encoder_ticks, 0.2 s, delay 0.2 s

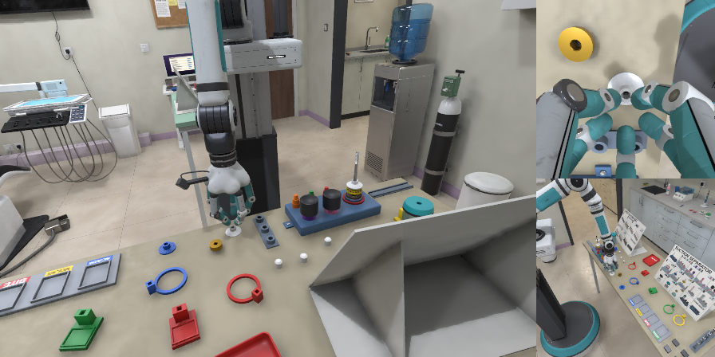R joints 6 55 113 0 11 -144, 492 -42 909, 0 0 -100, -75 66 0, 25, tips 0 -20 146, 20 -6 147, 12 17 146, -12 17 147, -20 -6 146. Torso joints 914. Base. Camera 1064 8 1319, -87 7 -48, 12 99 -7
2112,2676,3336,2046,2178,411,25,0,-20,146,20,-6,147,12,17,146,-12,17,147,-20,-6,146,914,0,0,2048

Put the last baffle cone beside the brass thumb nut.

1998,2554,3410,2042,2225,412,25,0,-21,146,20,-6,147,12,17,147,-12,17,147,-20,-7,146,914,0,0,2048
